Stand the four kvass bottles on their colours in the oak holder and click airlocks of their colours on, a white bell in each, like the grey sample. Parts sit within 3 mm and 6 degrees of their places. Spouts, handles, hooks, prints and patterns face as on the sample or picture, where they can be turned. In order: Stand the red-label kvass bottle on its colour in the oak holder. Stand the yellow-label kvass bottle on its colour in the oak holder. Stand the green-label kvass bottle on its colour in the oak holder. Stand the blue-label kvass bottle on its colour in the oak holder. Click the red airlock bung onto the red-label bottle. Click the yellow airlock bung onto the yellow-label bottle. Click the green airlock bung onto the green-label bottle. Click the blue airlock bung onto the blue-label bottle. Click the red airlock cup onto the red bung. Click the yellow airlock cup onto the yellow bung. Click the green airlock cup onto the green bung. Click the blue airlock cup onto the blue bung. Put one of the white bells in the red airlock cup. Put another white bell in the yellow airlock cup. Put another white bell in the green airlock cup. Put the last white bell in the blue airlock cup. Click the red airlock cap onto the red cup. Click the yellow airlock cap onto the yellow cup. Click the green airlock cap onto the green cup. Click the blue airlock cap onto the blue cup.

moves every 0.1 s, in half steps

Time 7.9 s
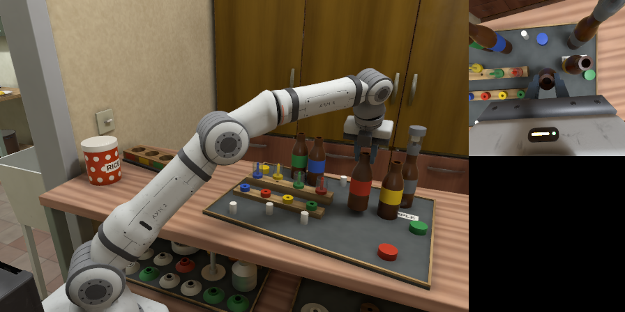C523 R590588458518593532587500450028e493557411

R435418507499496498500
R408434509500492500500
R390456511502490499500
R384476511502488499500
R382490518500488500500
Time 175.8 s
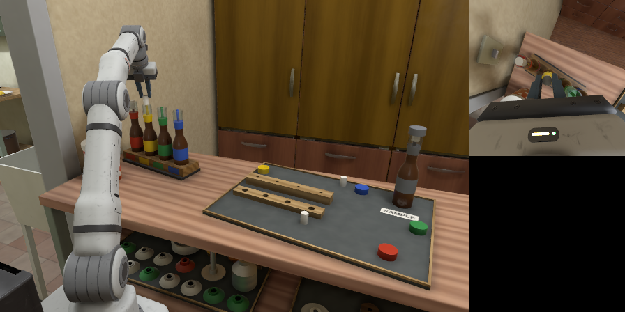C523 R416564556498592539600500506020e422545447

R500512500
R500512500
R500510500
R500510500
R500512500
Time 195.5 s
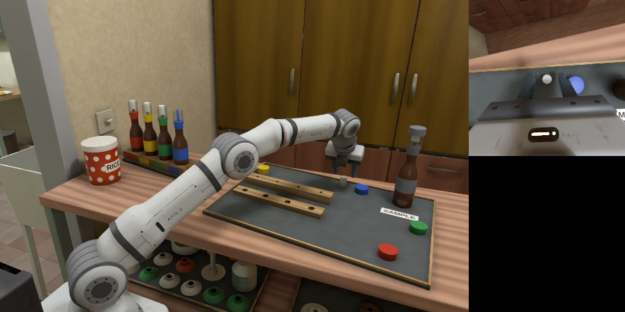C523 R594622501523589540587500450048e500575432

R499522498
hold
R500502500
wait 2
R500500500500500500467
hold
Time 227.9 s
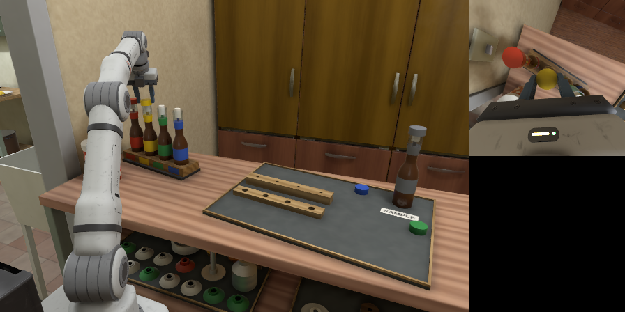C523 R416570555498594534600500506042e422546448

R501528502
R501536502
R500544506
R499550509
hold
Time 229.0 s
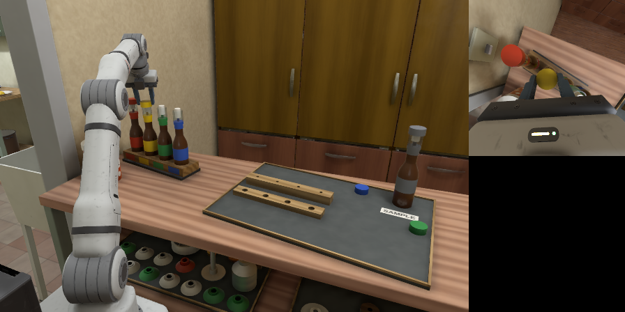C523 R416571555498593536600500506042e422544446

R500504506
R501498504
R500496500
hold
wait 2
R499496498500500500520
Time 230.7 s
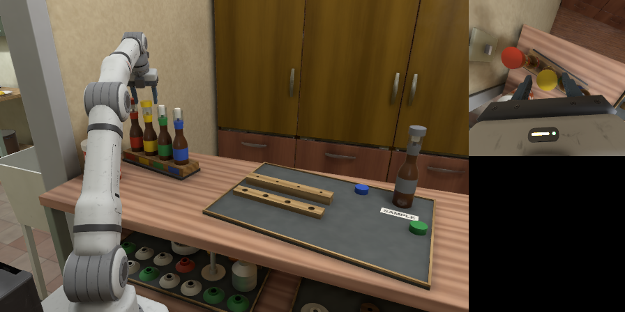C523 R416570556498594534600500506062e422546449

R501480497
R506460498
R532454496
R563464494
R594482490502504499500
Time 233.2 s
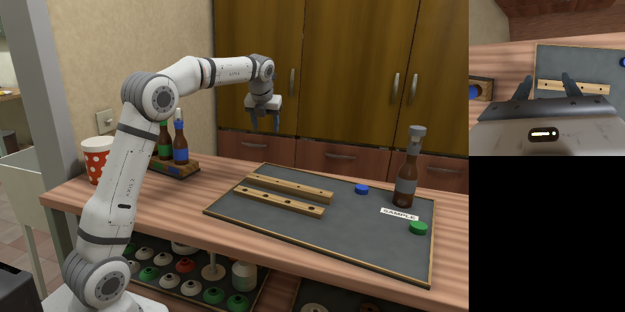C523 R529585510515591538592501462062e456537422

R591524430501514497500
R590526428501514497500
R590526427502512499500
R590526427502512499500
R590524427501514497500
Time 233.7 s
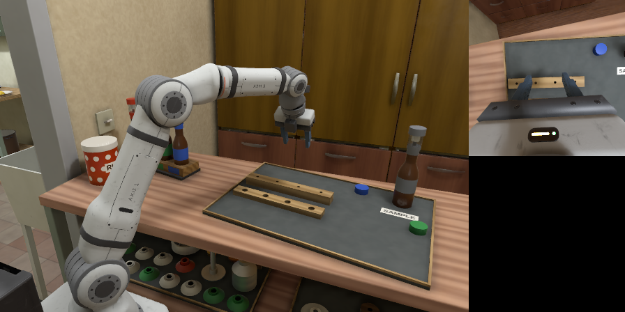C523 R552592492520591537588501452062e465539417

R588524427501514497500
R587524425500514500500
R589524425500514500500
R589526425501512497500
R588524427501512497500
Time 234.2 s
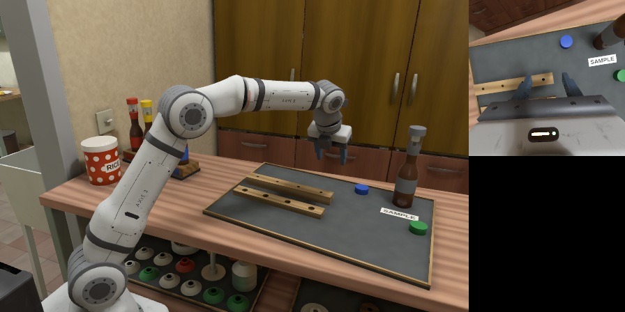C523 R572597475525590536582500442062e476544413

R585524426501514497500
R588526427501514497500
R588526427501514497500
R590524427501514497500
R590526428501512497500
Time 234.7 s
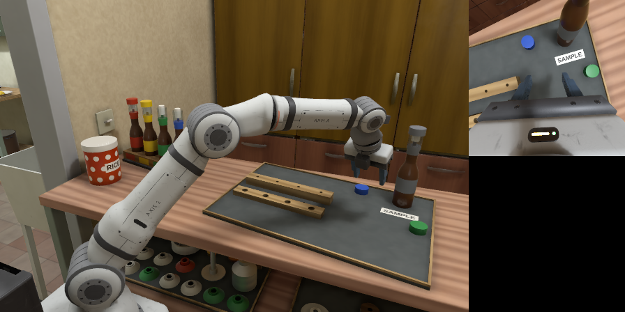C523 R597604454531589533574500432062e491553408

R591528430501512497500
R590530433502514499500
R583534439501514497500
R574542449501512497500
R555546461
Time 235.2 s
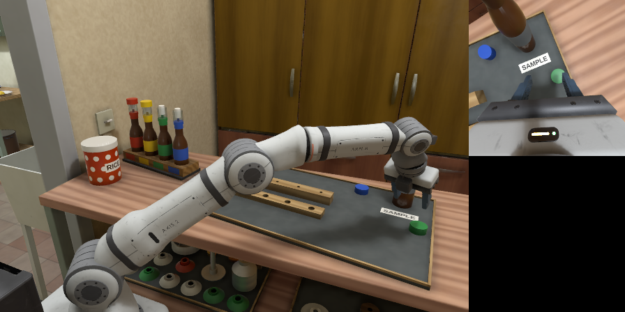C523 R619613438535588531566500425062e508572404

R536548474500504500500
R517538488
R505526496
R500512500499500498500
R500504500
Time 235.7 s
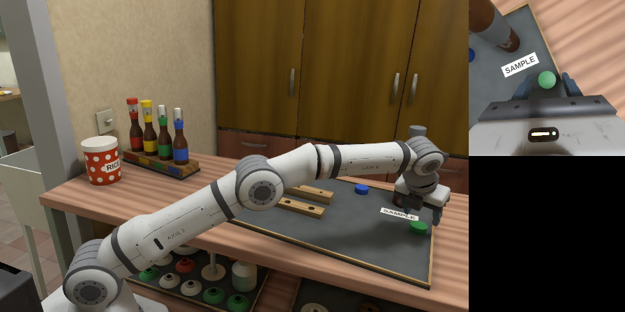C523 R624621434536588530564500424062e512579402

hold
hold
R497512499
R494524496
R494532496
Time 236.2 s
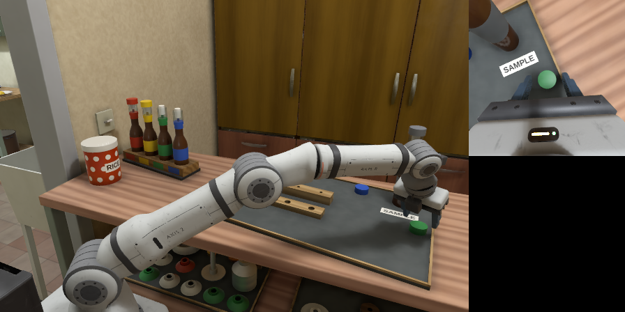C523 R624624434536588530564500424062e511577402

R497530497
R500526500
R500516500
R498508501
hold
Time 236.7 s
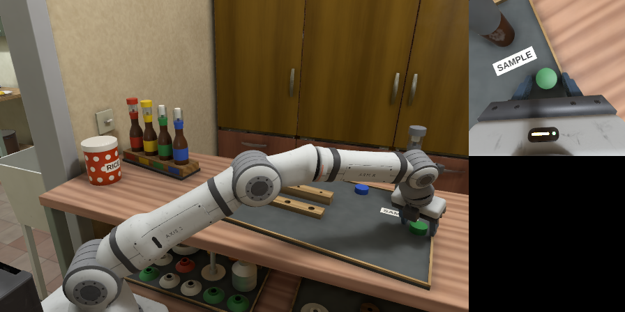C523 R623629434536588530564500424062e511576402

hold
R500504500501500502460
R500504500501500502460
R498504501501500502460
R498504501501500502460
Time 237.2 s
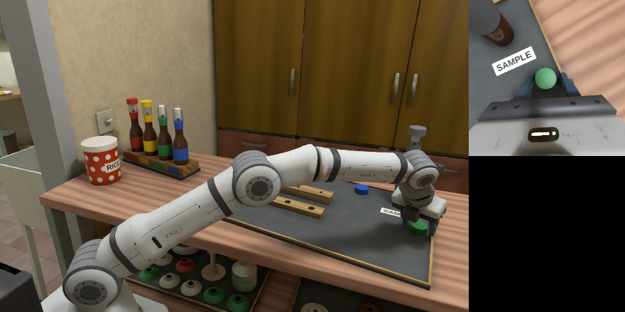C523 R624629433537588530564499424052e511576402

R497504503501500502460
R499502503500500500460
R500502500500500500490
R500502500501500502490
R500502500501500502490
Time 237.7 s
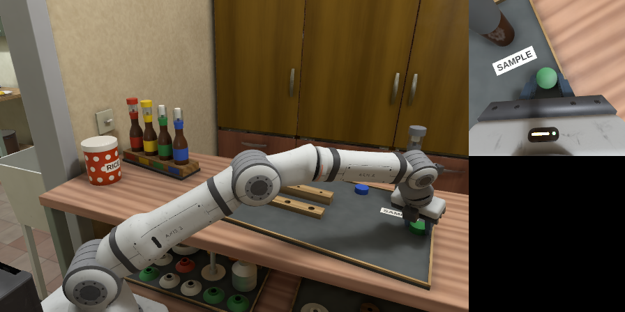C523 R623629434536588530564500424042e511576402

hold
hold
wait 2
R498480501
R495458504
R479436513
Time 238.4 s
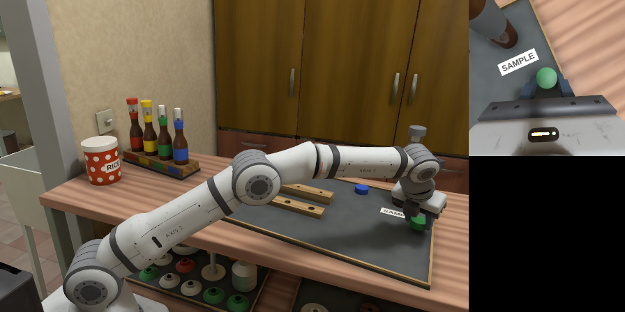C523 R623626434536588530564500423041e510575402

R457430524
R433432539500496500500
R415442549500490500500
R406454554500488500500
R402460555500488500500
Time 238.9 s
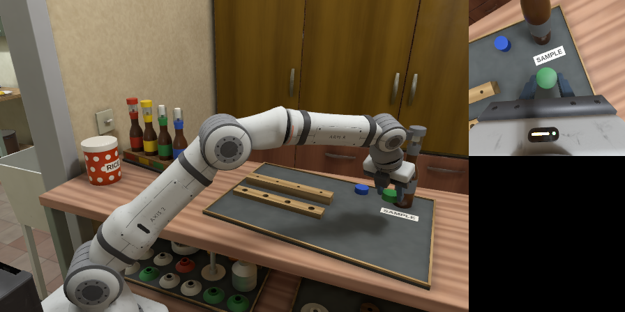C523 R603610445534588533569500428041e495557405

R401466558500488500500
R401466558501488502500
R401466558501488502500
R400466556499488503500
R400466556498488501500
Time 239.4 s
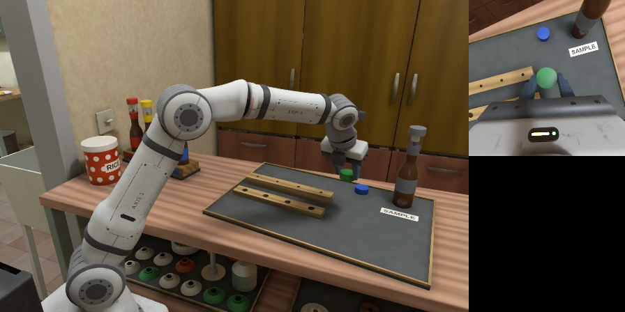C523 R577601460531588536576500435041e475542407

R401466558500488500500
R401466558500488500500
R401466558501488502500
R401466558501488502500
R401468558501488502500
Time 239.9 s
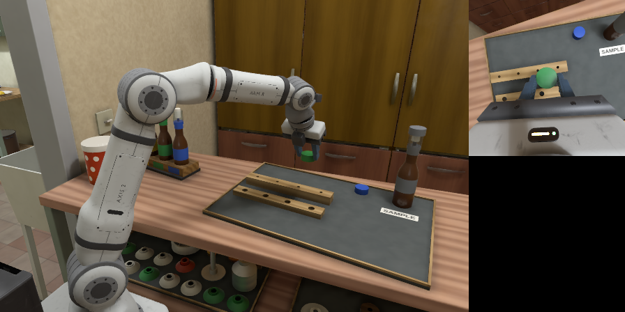C523 R554593473527588538582500442041e458533407

R400468556500488500500
R400466556500488500500
R399466558500488500500
R401466558501488502500
R401466558501488502500
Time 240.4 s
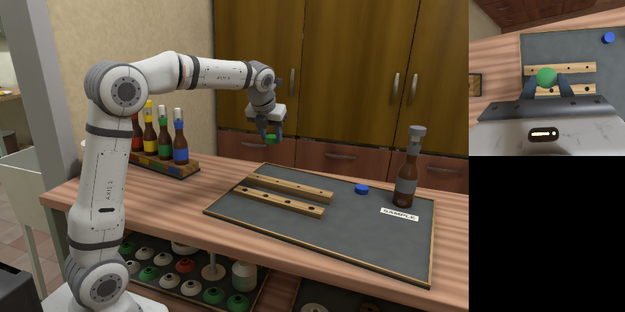C523 R526584490523588541588500452041e444529405

R400466556500488500500
R399466558500488500500
R399466558501488502500
R401466558501488502500
R400468556500488500500
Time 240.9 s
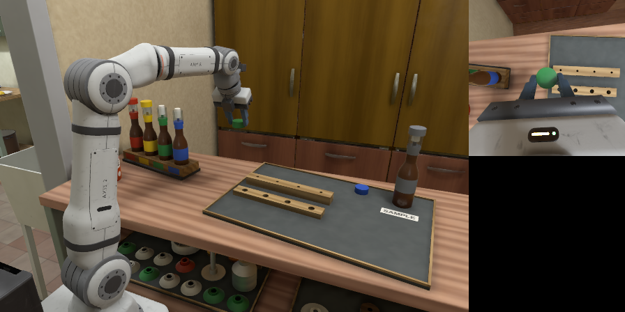C523 R503576503519588543592500460041e436528404

R398468556500488500500
R399466558501488502500
R401466558501488502500
R403466557501488502500
R400468556500488500500
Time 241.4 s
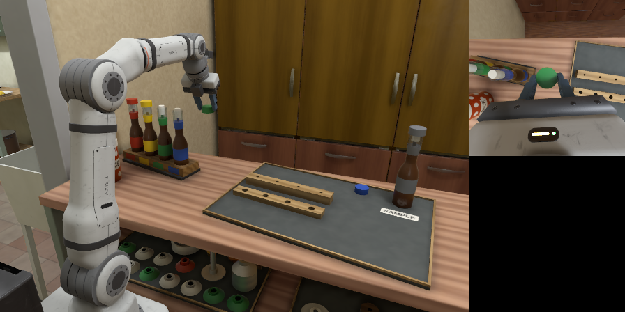C523 R477568517514588544595500470041e433528407

R398468556500488500500
R398468556500488500500
R400466556503488501500
R401470558503488501500
R400474556501488502500
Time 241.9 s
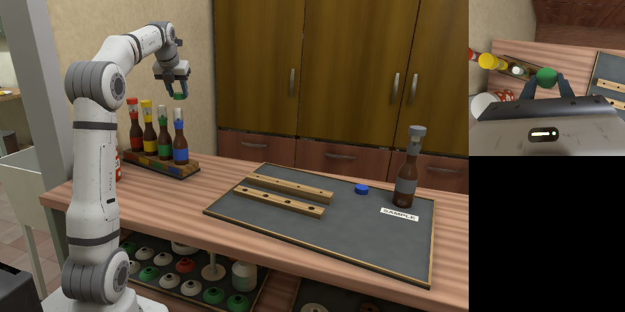C523 R449559533509588546598500481041e430530417

R404488554500488500500
R413506549500488500500
R438528535
R464542520
R485540507
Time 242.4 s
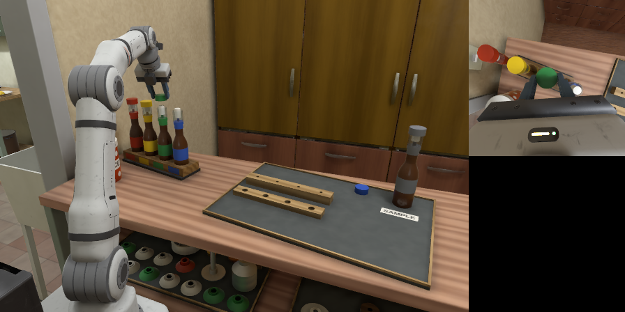C523 R433564543506588546599500487041e426533426

R496528501
R499514498
hold
R500500500
hold
hold
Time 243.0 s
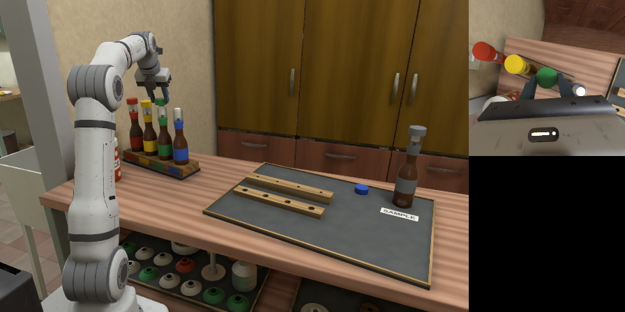C523 R432567543506588547599500487041e426533425

hold
R500504500
R501510502
R501518504
R503524501
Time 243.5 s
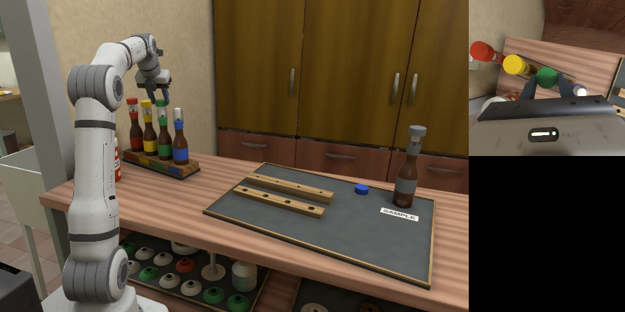C523 R432569543506588547599500487041e426533425

R500530500
R501534502
R501538502
R500546506
R501548508
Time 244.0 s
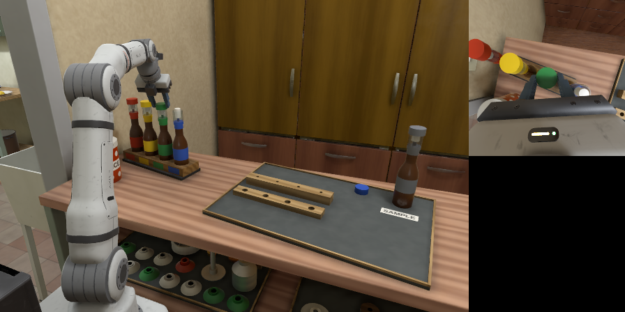C523 R433571543507586550599500487041e426532423

hold
hold
hold
hold
R500528506
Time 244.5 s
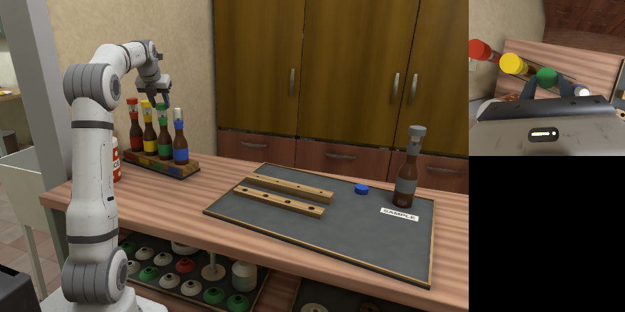C523 R433571543507586551599500487041e426532423

R499512504
R500504506
R501500502
R500498500
hold
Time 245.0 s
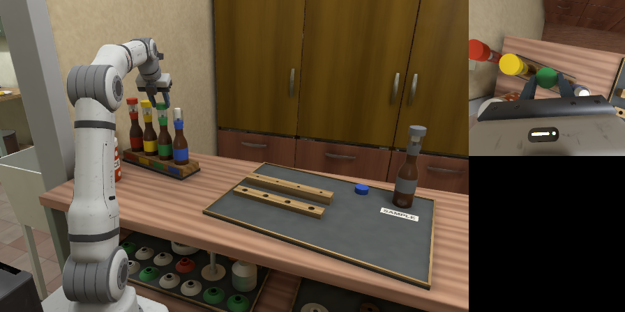C523 R433571544506588547599500487041e426533425

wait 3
R499498498
hold
hold
R499496498500500500520
hold
hold
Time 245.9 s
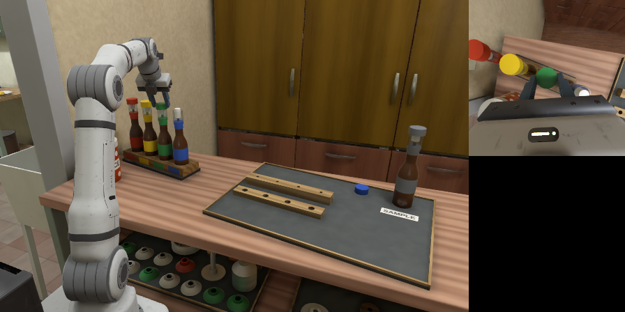C523 R433571544507588547599500487046e426533425

hold
hold
hold
hold
hold
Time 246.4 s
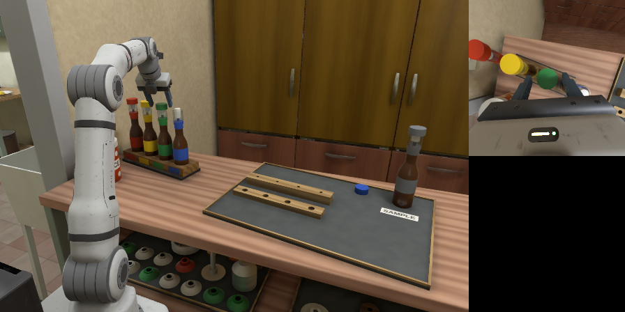C523 R433571543506588547599500487061e426533425

hold
hold
R500502500
hold
hold
hold
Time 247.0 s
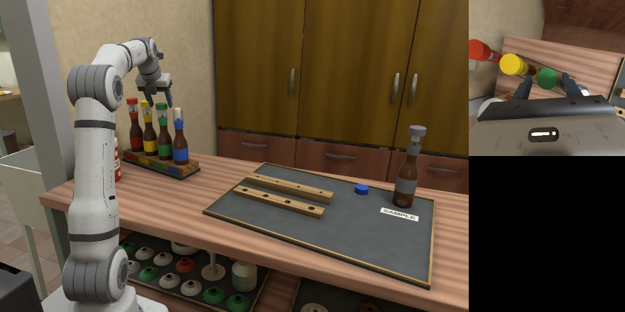C523 R433571544506588547599500487061e426533425

R502480499
R506460500
R534456500
R565468498
R594488497501502502500
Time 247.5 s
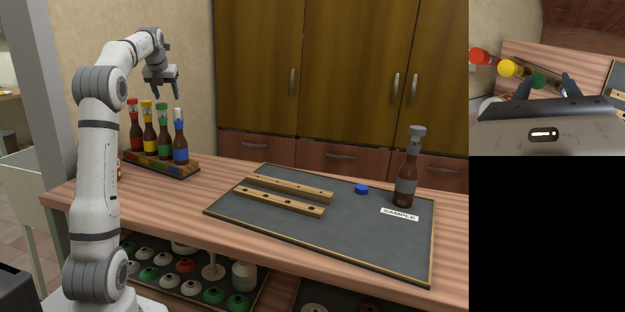C523 R441563543506588547599500487061e428534427

R608508496501504502500
R613526492500508500500
R614532488500508500500
R612532482502508499500
R611530479501508497500
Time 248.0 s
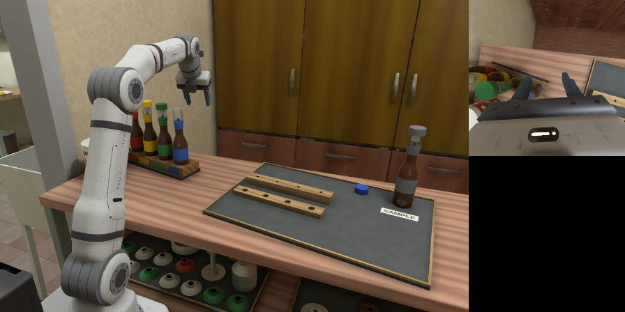C523 R470570540508588547598501481061e436534427

R608530477501508497500
R610532475500508500500
R608534471500508500500
R610534468500508500500
R606532465502508499500
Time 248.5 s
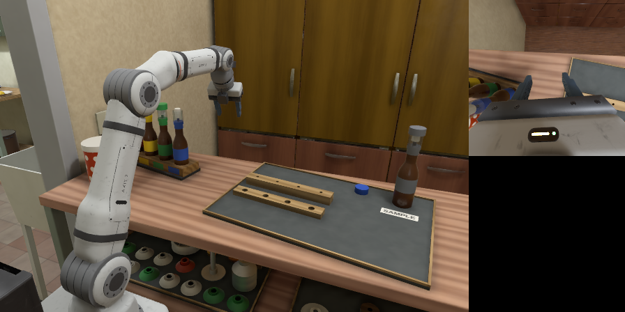C523 R498578533511588546597501475061e445535426

R606532463501508497500
R605532461499508498500
R605532460500508500500
R605534460500508500500
R604532458502508499500
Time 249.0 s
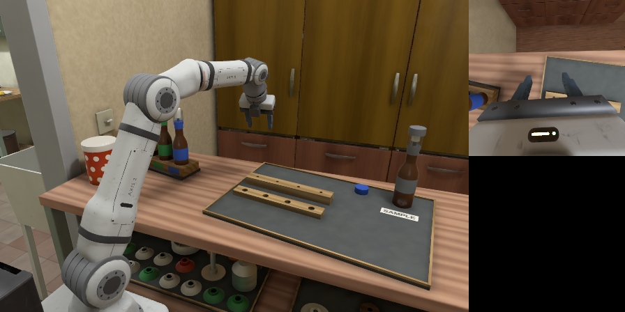C523 R525587523515588546595501468061e455538426

R601532456501508497500
R601532456499508498500
R603532456500506500500
R603534454500506500500
R602532452502508499500
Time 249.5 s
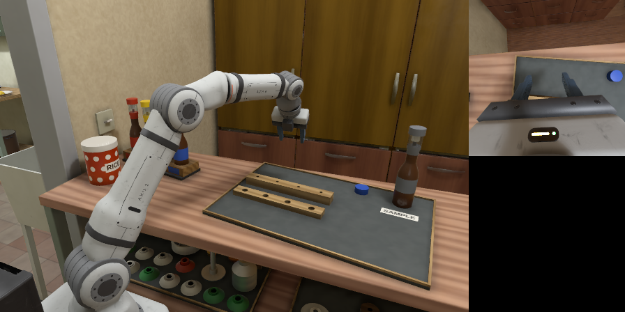C523 R551595512518587545593501463061e468544426

R600532453501508497500
R601532454499508498500
R603534456500508500500
R603532456500508500500
R603532454502508499500
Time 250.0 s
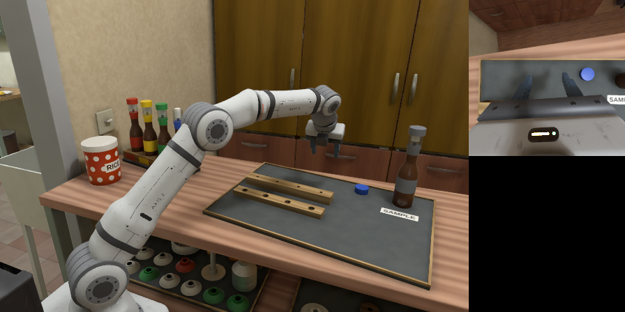C523 R578603500521587544590501456061e485555426

R601534456501508497500
R600538459501508497500
R593544463499508498500
R580548468500506500500
R558550477500504500500
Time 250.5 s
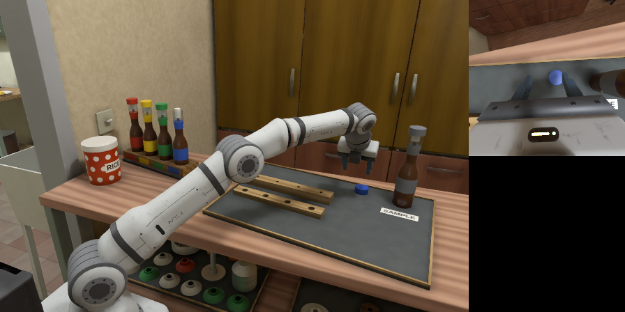C523 R601614490524587543587500451061e503575426

R537548486
R519538494
R507528496
R501514497
hold
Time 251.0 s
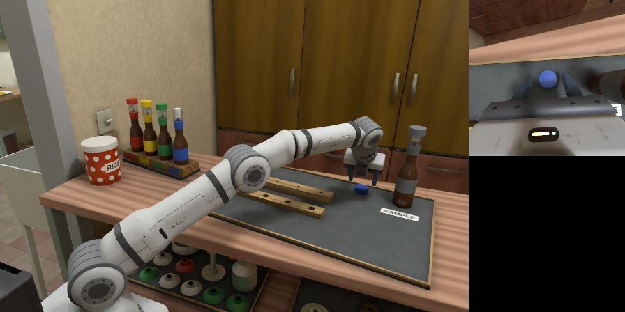C523 R605622489524587543587500451061e507581426

hold
hold
R500520500
R500538500
R502542499
R502526499
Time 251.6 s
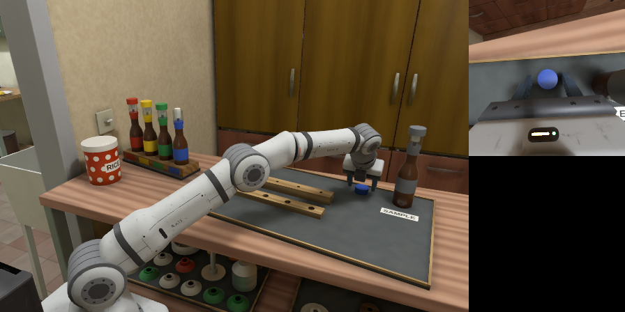C523 R605628489524587543587500451061e506581426

R499512498
hold
hold
R500500500
R500500500500500500460
R500500500500500500460
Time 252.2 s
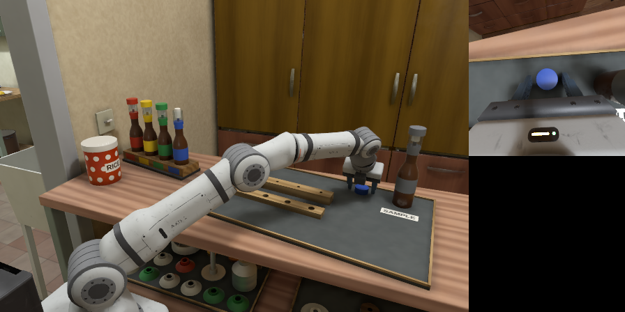C523 R605629489524587543587500451061e506581426

R500500500500500500460
R500500500500500500460
R500500500500500500460
R500498500500500500490
R499498498500500500490
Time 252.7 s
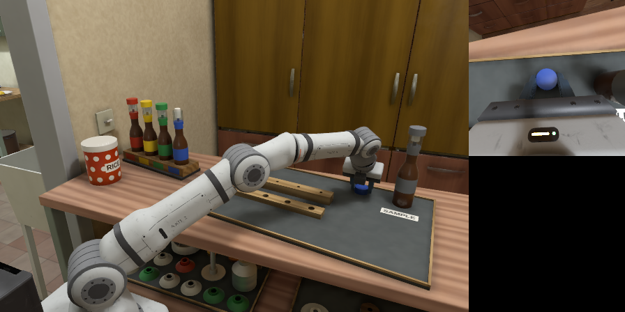C523 R605629489524587543587500451042e506581426

R499500498500500500490
hold
hold
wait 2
R498478501
R492458502
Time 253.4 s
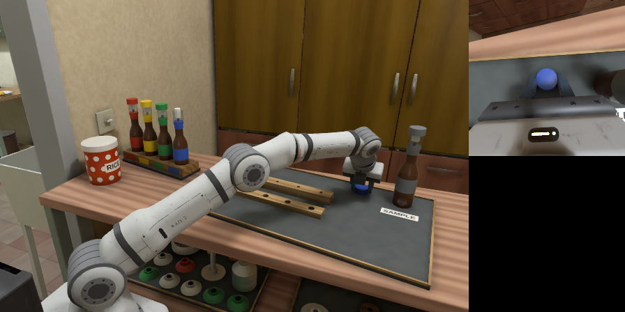C523 R605628489524587543587500451042e506581426

R477438507
R458432512
R434430517
R417436523
R404444527500498500500
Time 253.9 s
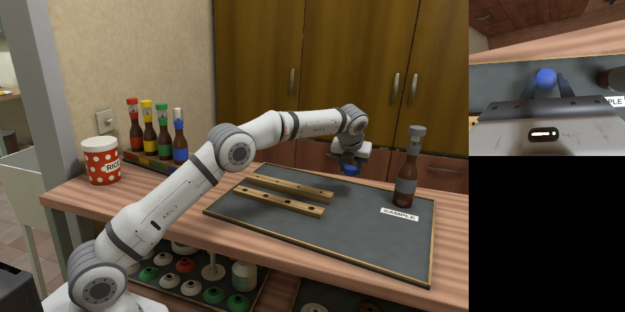C523 R593612493525587543587500450042e496565425

R400454529
R397458527
R397460527
R397460527500498500500
R397460527
